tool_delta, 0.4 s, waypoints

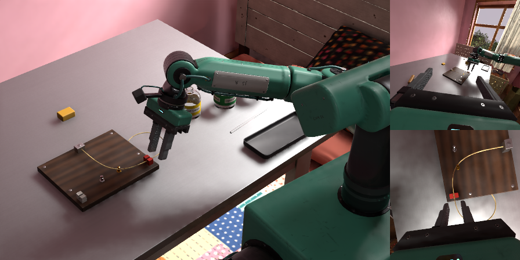R -73 978 1192, -25 94 -23, -67 1 74, 29. L -387 774 801, 29 7 95, 96 1 -29, 110. Camera 1834, 1 61 79, 100 -1 0

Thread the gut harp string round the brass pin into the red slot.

R504500446500507500504 L500500500500500500500
